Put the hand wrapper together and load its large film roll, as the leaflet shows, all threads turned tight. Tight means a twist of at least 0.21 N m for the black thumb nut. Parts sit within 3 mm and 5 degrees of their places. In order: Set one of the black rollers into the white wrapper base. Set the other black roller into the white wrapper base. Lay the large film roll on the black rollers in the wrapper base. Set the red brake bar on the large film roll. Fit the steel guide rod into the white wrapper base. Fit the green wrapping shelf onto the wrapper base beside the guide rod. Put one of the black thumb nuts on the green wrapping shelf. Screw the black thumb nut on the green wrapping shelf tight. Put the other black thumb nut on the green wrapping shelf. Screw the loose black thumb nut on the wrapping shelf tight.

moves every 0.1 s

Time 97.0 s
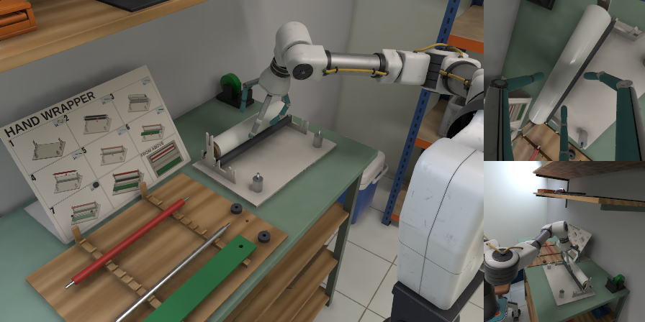C538 R510665507472593524569537438094t500446699i546527700m454526700e621612484

R479476447502499502500
R471487440502499502500m500501500
R466494437502499502500
R464497436502499502500
R464499435502499502500
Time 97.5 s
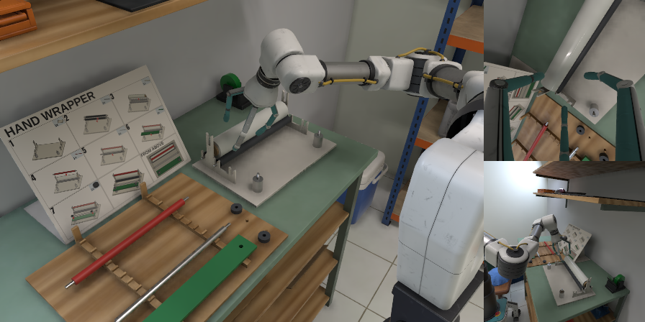C538 R498661484469591526569541440095t500446699i546527700m453527699e609615483

R464499435502499502500
R464499435502499502500
R463499435502499502500
R463499435502499502500
R463499435502499502500
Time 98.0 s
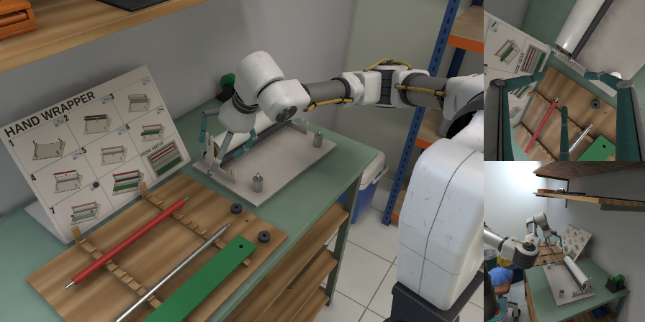C538 R483661458466590528569544442095t500446699i546527700m453527699e588620478

R464499435502499503500
R464500436
R464500436502499503500
R464500436
R464499435502499502500
